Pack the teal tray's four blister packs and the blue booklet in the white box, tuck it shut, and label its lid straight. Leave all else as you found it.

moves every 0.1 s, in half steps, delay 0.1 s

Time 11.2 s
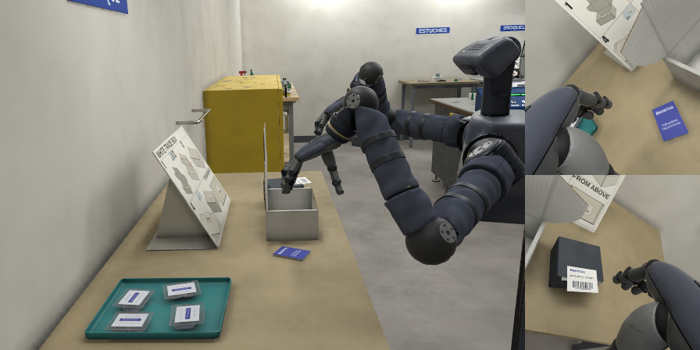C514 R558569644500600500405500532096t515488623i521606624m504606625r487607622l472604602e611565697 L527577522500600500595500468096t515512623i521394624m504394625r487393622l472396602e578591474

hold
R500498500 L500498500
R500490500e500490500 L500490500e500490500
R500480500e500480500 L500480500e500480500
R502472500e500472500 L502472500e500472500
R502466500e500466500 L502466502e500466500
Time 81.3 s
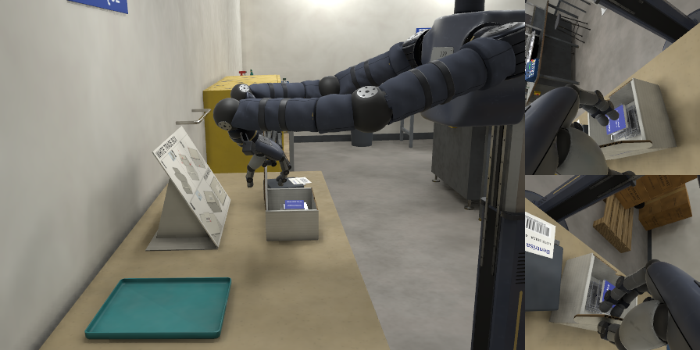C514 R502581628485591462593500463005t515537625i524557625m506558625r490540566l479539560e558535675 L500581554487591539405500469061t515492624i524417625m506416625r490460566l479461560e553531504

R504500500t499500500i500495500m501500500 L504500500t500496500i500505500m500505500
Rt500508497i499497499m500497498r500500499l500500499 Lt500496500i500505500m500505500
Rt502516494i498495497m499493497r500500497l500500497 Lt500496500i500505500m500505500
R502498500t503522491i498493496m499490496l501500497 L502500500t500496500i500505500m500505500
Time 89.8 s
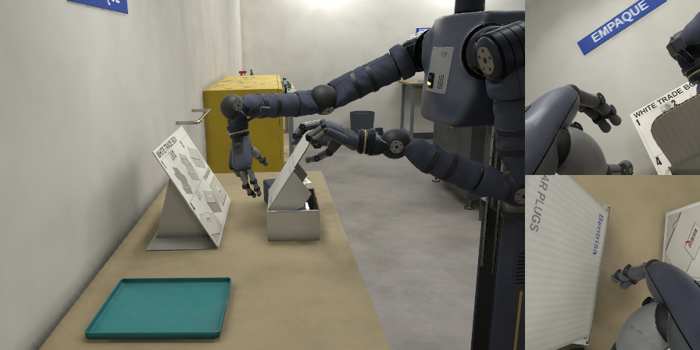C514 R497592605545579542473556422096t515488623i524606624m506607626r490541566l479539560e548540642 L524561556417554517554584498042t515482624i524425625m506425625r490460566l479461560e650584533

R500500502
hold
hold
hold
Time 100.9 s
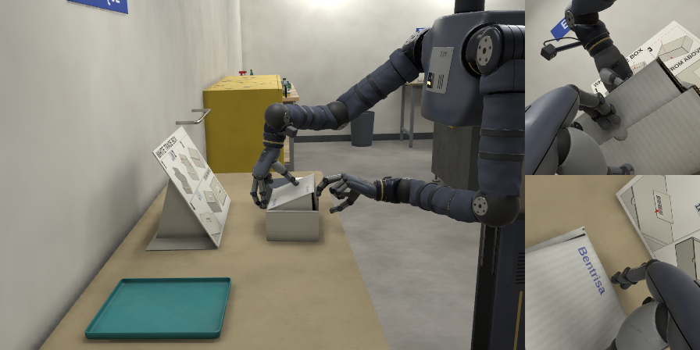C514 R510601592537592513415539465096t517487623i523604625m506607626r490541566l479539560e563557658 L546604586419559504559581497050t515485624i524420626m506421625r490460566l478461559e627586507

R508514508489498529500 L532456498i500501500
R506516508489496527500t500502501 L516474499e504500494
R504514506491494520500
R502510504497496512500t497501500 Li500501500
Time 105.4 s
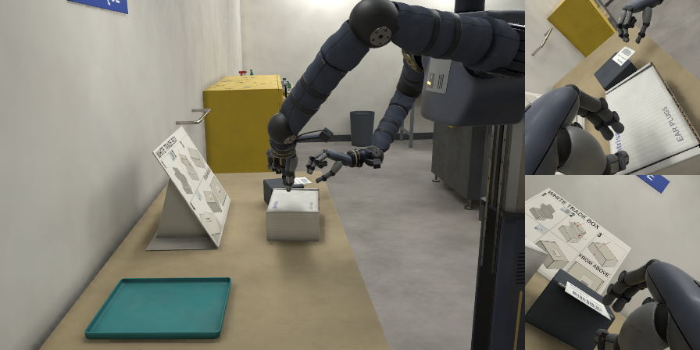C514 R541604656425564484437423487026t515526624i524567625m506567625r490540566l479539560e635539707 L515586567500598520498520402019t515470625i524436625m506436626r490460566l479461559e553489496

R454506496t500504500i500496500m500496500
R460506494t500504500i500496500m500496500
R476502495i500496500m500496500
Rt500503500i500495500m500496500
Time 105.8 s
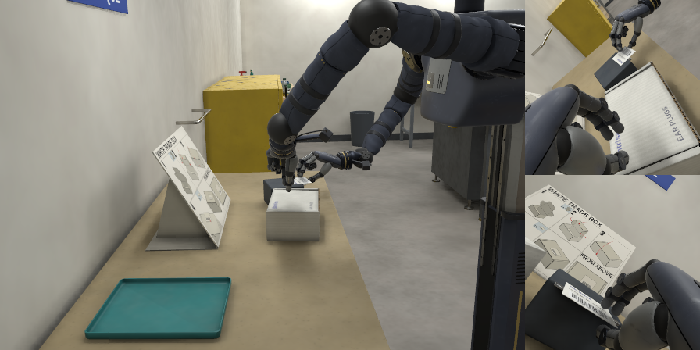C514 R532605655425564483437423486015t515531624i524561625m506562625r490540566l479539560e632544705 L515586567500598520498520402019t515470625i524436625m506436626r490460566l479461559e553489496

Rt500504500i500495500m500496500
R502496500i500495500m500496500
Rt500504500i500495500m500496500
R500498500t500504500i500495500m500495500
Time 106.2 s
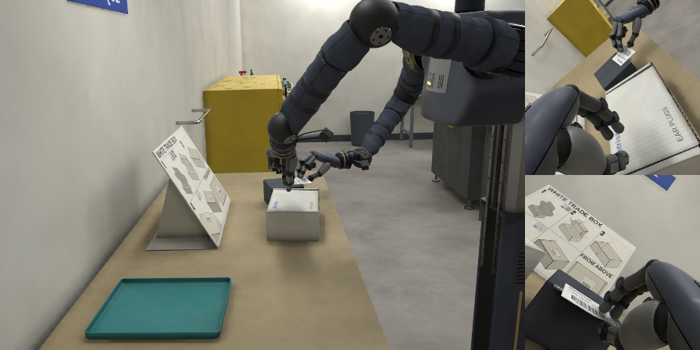C514 R533605655425564483437423486006t515535624i524555625m506557625r490540566l479539560e632543705 L515586567500598520498520402019t515470625i524436625m506436626r490460566l479461559e553489496

R500496500t500504500i500495500m500495500
R500496500502498500500t500504500m500495500
R500496498510498502500t500504500i499500499
R502496496518500503500t500505500m499500500
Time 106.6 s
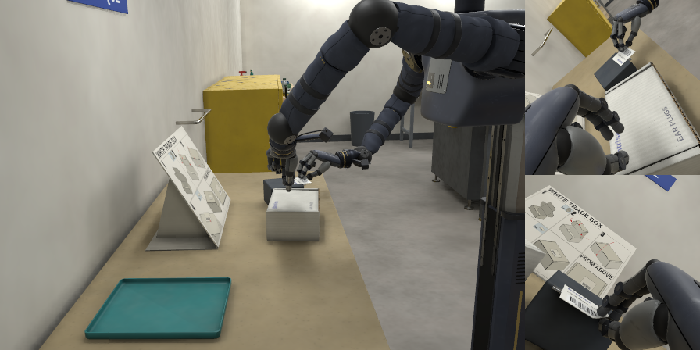C514 R532604655425564485438423483000t515538625i524552626m507552626r490540566l479539560e632542705 L515586567500598520498520402019t515470625i524436625m506436626r490460566l479461559e553489496

R502496496522500505500t500504499i499495499m499498499l500500499
R502496496522500505500t501509496i499492498m499495497r500501498l501500498
R502494496520500505500t501512495i498490497m500493496r500500497l501500497
R502494496522500505500t501513495i498493497r500500497
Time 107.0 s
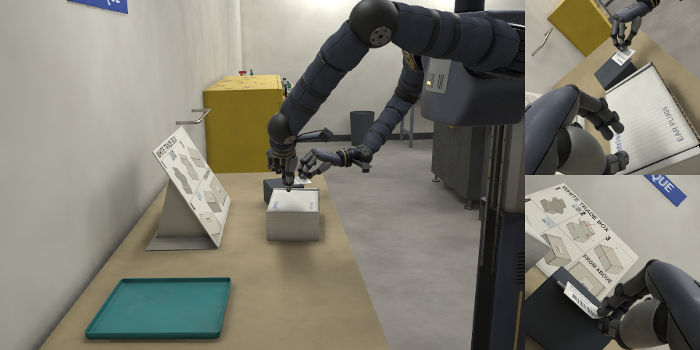C514 R532603654423563495441425471000t515539624i524551626m506551625r490540564l479539558e633543705 L515586567500598520498520402019t515470625i524436625m506436626r490460566l479461559e553489496

R502494496524500507500t501514495r500500497l501500497
R504492494524500507500r500500497
R504490494526500507500r500500497l501500498
R504488494524500507500r500500497l500500498
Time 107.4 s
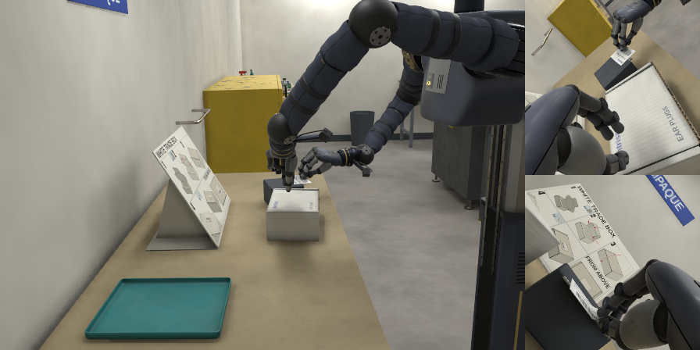C514 R532602653420560508444430456000t516539624i524550625m507551625r491540561l480539555e635545704 L515586567500598520498520402019t515470625i524436625m506436626r490460566l479461559e553489496

R504480494506500502500t500513495l500500498
R504470494486500497500
R504458498472500495500t499515494i499497499m499494498r499501498l500501498
R504446500466500496500t497518493i500499500m499495498
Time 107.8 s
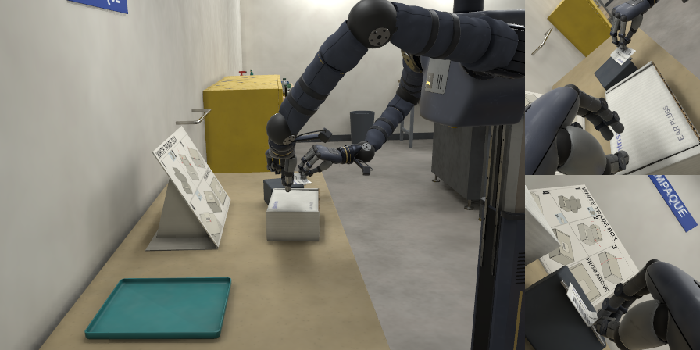C514 R532597652421561504443428461000t517538624i523549625m506550625r490540558l479539553e635542705 L514586567501598520498520402019t515470625i524436625m506436626r490460566l479461559e553489496

R506446506464500494500t498514495i499497499
R498452508466500492500i498494498r500501499l500501499
R494472506480500495500
R496492502r500502499l500501499
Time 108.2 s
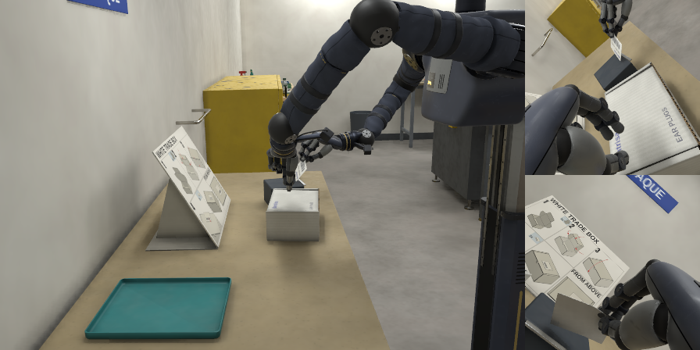C514 R533588653424564490439424477000t516539624i523551626m506550625r490541557l478541551e632531710 L515586567500598520498520402019t515470625i524436625m506436626r490460566l479461559e553489496

R500498500
hold
R502498500500500500500
hold
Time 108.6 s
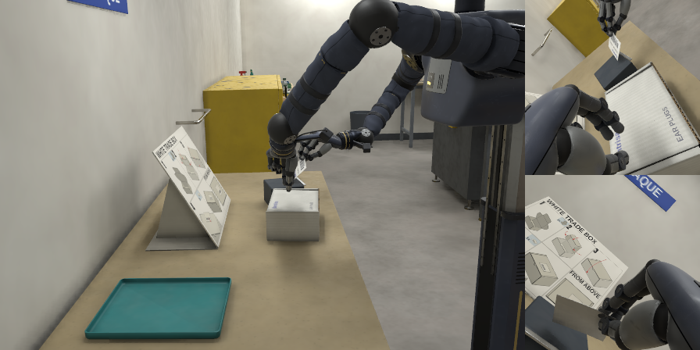C514 R533588653424564490439424478000t516539624i523550626m506550625r490542556l478541551e632531710 L515586567500598520498520402019t515470625i524436625m506436626r490460566l479461559e553489496

R495502476494502500500t498513495r500501500 L493506518496498500500
R489504432484504505500 L482516549490492498500e486510545
R483502401478504507500 L475524571484486499500e481516567
R483500393476504507500 L474526579482486499500e484516579
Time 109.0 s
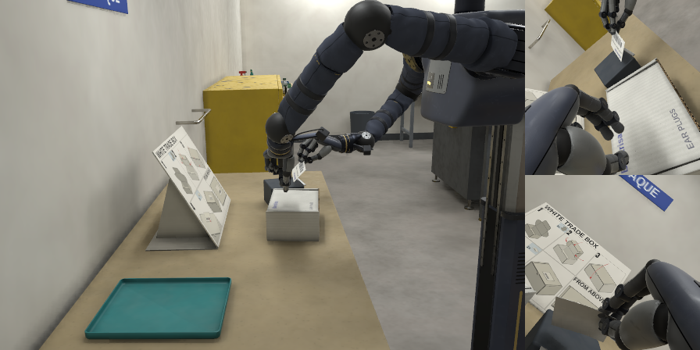C514 R531588640422560485441420487000t516539624i523550626m506550625r490543556l478541551e635547702 L512589576500599513503513401019t515470625i524436625m506436626r490460566l479461559e550491505

R483502391476504507500 L474526577482486499500e486516591
R481504391476504507500 L472526575482486501500e493514598
R481502393476504507500 L479518557486488501500e498512576
R483502399476504505500 L491508528e500508536
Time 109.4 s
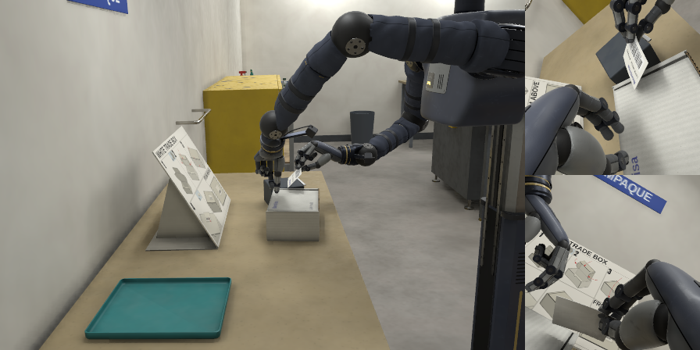C514 R526588616418553478445416504000t516539624i523550626m506550625r490543556l478541551e635570682 L506595591501600501513501401019t515470625i524436625m506436626r490460566l479461559e548494525

R484510417480502505500t497513495m500496498 L498500504498498502500e500502502
R481524441486502505500 Le500498498
R484524465
R491512488 L500500502
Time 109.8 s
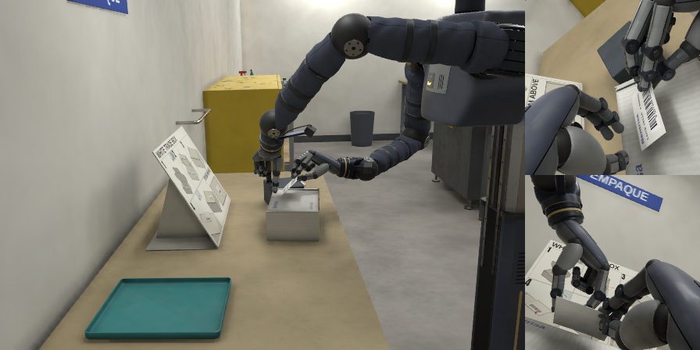C514 R522592602416548474448416514000t515539624i523550626m506550625r490543556l478541551e630579669 L506595591500600500514500401019t515470625i524436625m506436626r490460566l479461559e548494525

hold
hold
hold
hold
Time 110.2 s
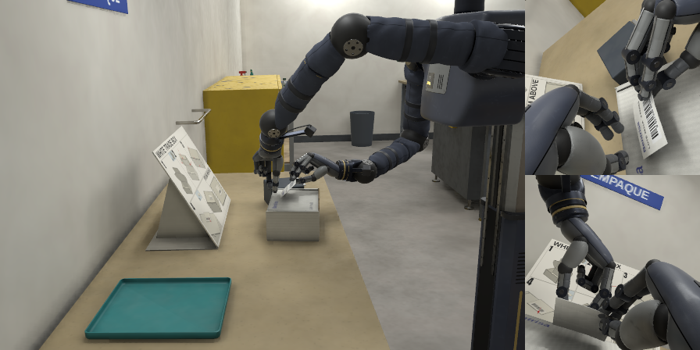C514 R522592602416548474448416514000t515539624i523550626m506550625r490543556l478541551e630579669 L506595592500600500514500401019t515470625i524436625m506436626r490460566l479461559e548494525

hold
R500498498498500500500 L500500498
L500498496
hold
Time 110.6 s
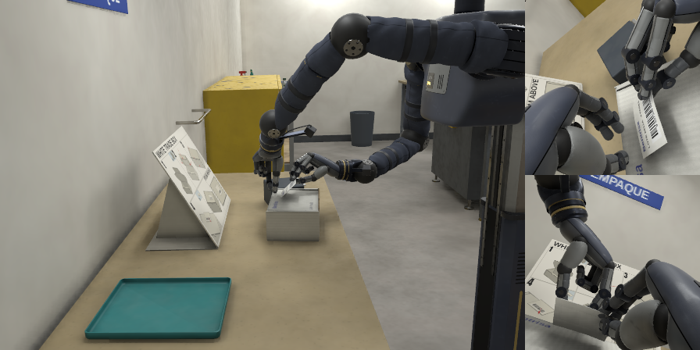C514 R522592602416547474448416515000t515539624i523550626m506550625r490543556l478541551e630579668 L506595591500600500514500401019t515470625i524436625m506436626r490460566l479461559e548494525

hold
hold
R500512500496502502500
R502520500490504504500
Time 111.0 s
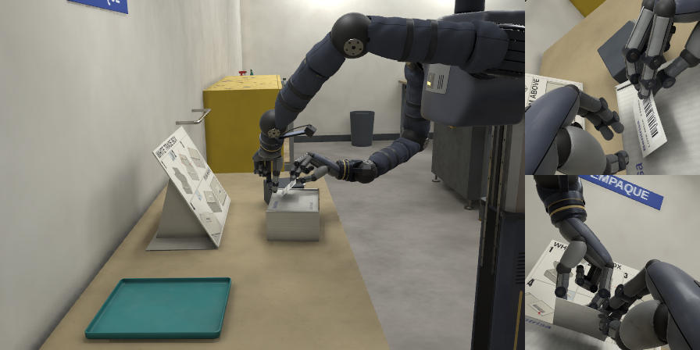C514 R522593602415546474449416516000t515539624i523550626m506550625r490543556l478541551e630579668 L506594591500600500514500401019t515470625i524436625m506436626r490460566l479461559e548494525

R510522498 L504500500
R516518497 L508500500
R518516497 L510500500e500500490
R516516497 L512500499e499504482
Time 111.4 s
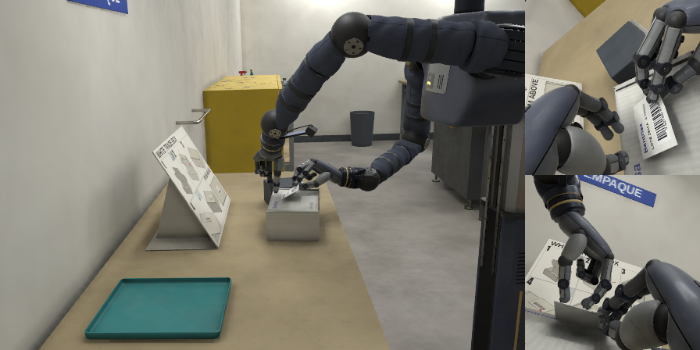C514 R524597601415544473450416519000t515539624i523550626m506550625r490543556l478541551e630579667 L507595591500600500514500401019t515470625i524436625m506436626r490460566l479461559e548494524

R510516498 L512500497e499502484
R508514500 L510500498
R504510500
R502504500 L504500500
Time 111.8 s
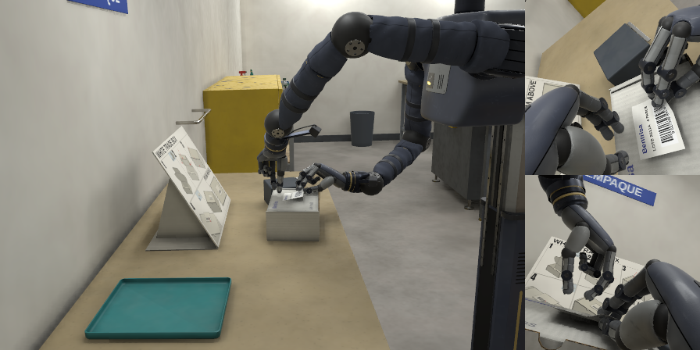C514 R526600601415545473450416519000t515539624i523550626m506550625r490543556l478541551e631579667 L509595591500600500514500401019t515470625i524436625m506436626r490460566l479461559e548494522

Rt496513495i499495498 L502500500
hold
L500500500
L508506504
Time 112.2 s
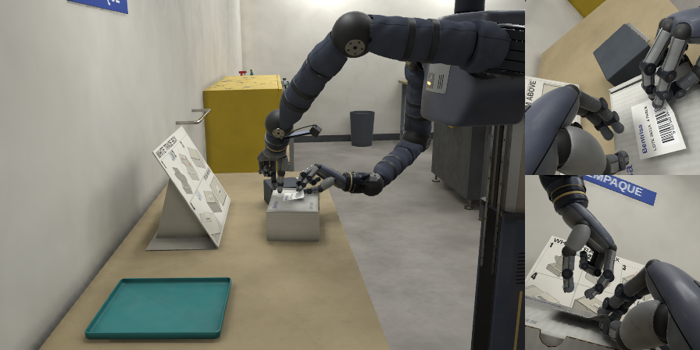C514 R526600601415545473450416519000t514540624i523550626m506551625r490543556l478541551e631579667 L509595591500600500514500401019t515470625i524436625m506436626r490460566l479461559e548494522

L516512505498500500500
L520514507496500498500
L518514509496500498500e500506504
Rt499512496i499495498 L510514506
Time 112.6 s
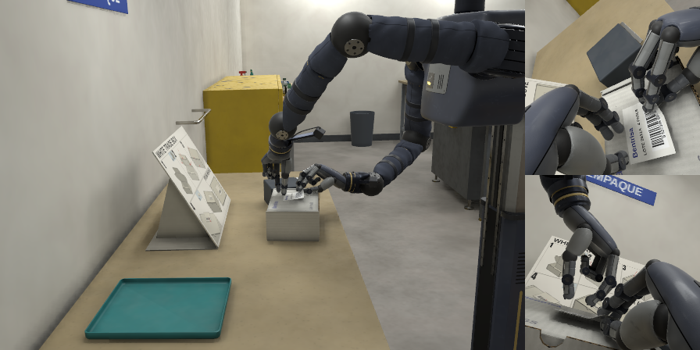C514 R526600601415545473450416519000t513540624i523550626m506551625r490543556l478541551e631579667 L513598592500600497514497401019t515470625i524436625m506436626r490460566l479461559e548495523

L502514500
L500514500
L502514500
L500514500e498518496
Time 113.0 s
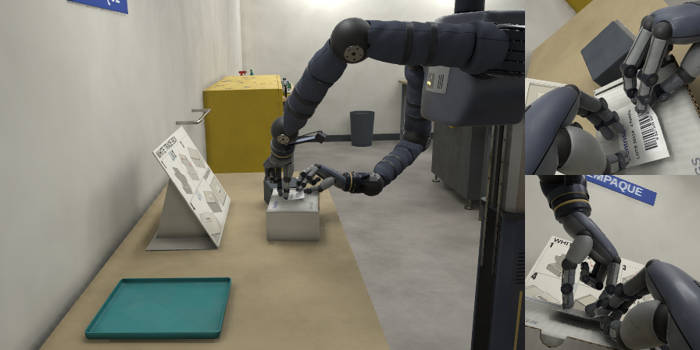C514 R526600601415545473450416519000t514540624i524550625m506551625r490543556l478541551e631579667 L514600592501600498514497401019t515470625i524436625m506436625r490460566l479461559e548497523

L500516500e498522494
L500516498e498518498
L500516496i500498501
hold
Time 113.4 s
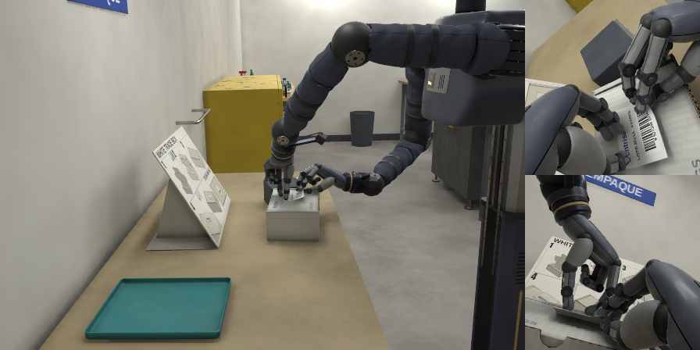C514 R526600601414544473450415519000t513540624i524550625m506552625r490543556l478541551e631579667 L514601593500600498514498401018t515471625i524438625m506437625r490460566l479461559e548499522

Rt501512496m499493497 Lm501498501
Lt501499500i500497501
L500508496m501497501
L500502496
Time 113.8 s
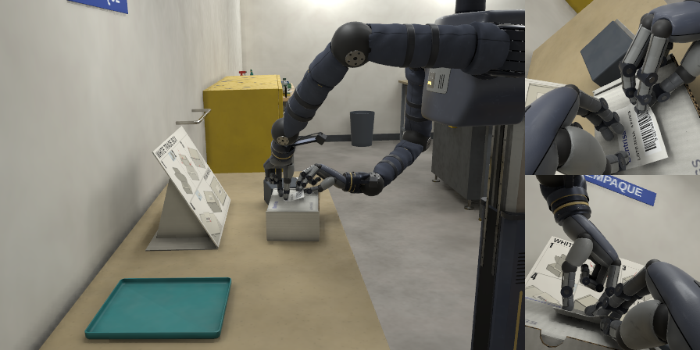C514 R526600601414544473450416519000t513540624i524550625m506552626r490543556l478541551e631579667 L514601592500600498514498401018t515470625i524437625m507437625r490460566l479461559e548499522

L500496498i499497501e500498496
L500492498m500498501e502494492
R502500498500506500500 L500492500i500499501m499500500e500498494
R504500498500510500500 Li501501500m499501500
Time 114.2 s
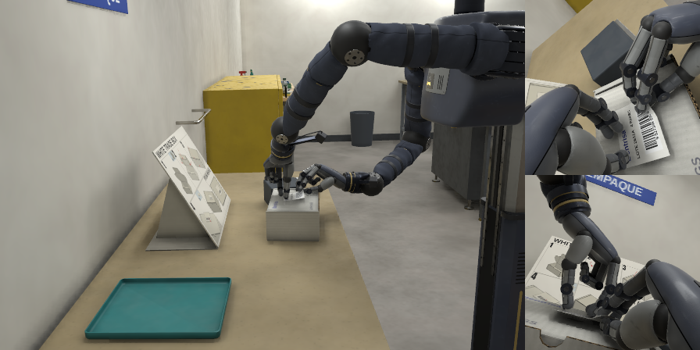C514 R526600601414545475450416520000t514540624i524550625m506551626r490543556l478541551e631580666 L513599592500600497514497401021t515470625i523434626m507434626r490460566l479461559e548498521

R502500498 Li501502499
L500502500
L500506500
Rt502513495 L500510500e500514492
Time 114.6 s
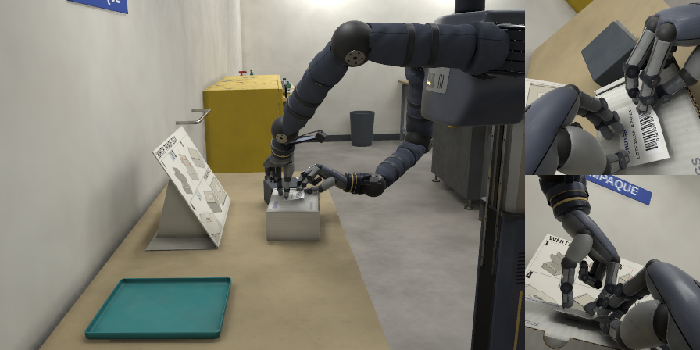C514 R527600601414545477451416521000t514540624i524550625m506551626r490543556l478541551e632580665 L514600592501600497514497401019t515470625i524436625m506435626r490460566l479461559e548499521

L500514500e500520490
L500516498
L500516496
L500516496
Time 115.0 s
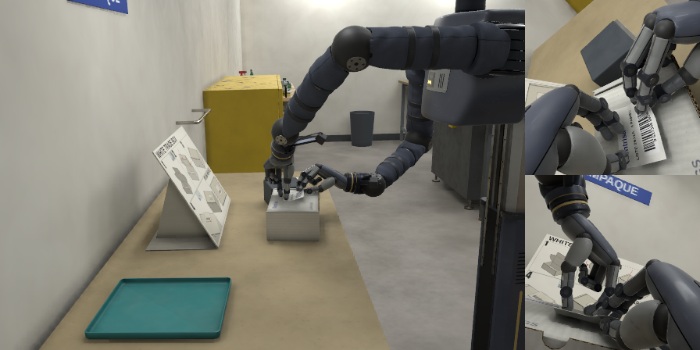C514 R527600601413544477451416521000t514540624i524550625m506552626r490543556l478541551e632580665 L514601593500600498514498401018t515470624i524437625m506437625r490460566l479461559e547501520

Lt499501500i499498501m501499501
R500500500
Rt500499500i500503500m500503500l501500500
Ri500503501m501503500 Lm500498501
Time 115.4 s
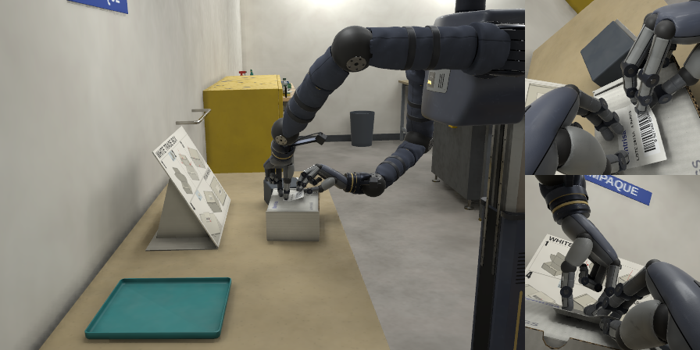C514 R527600601413544477451416521000t514540624i524551625m506552626r490543556l478541551e632580665 L514601593500600498514498401018t515470624i523438625m507437625r490460566l479461559e548501520

Rt501499501m501503500 Li500497501
Ri500503501m501503500 Lm500497501
Rt502501501i501503501m500503500 Li501496502
Rt502502500m500503500
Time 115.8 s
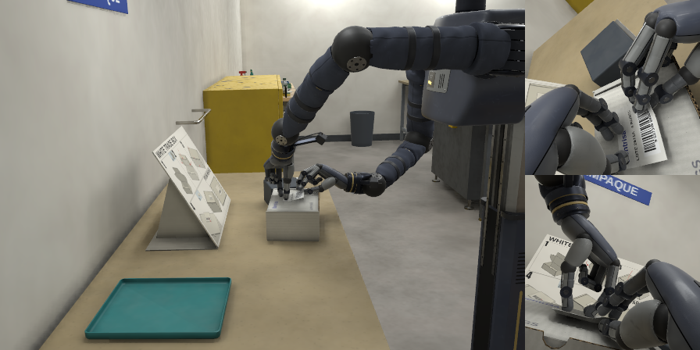C514 R527600601413544477451416521002t515539625i524555627m507556626r490543556l479541551e632580665 L514601593500600498514498401018t515470624i523438625m506437625r490460566l479461559e548501519

Rt501503499i501502500m500503500
Rt500500499i501503501m500504501 Li501495501m500498501
Rt500498499i501503500 Lm500498501
Ri501503500m500502500 Li501494501
